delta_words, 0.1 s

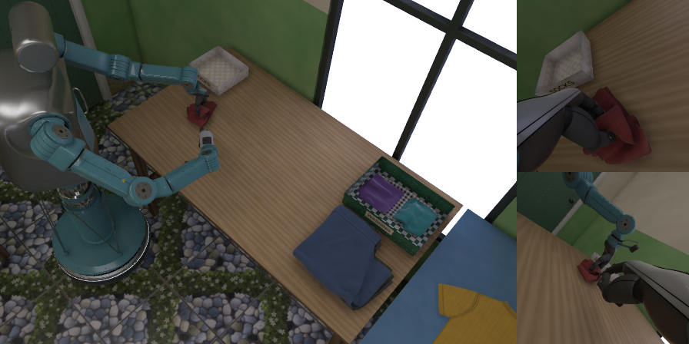R -170 1466 1168, -4 90 44, -8 -44 90, 0, tips 33 78 94, 29 110 122, 6 40 64. L -215 1502 1386, -11 94 -32, -29 -34 -89, 18, tips 15 -30 125, 21 -63 126, 4 -63 125. Base. Camera 1538, 2 82 58, 100 -3 0

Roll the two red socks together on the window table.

R right 0t500500500i500500500m500500500 L right 1 up 1 away 3 tipaway 4 tipright 2 open 7t500505500i500496500m500496500 B500500500
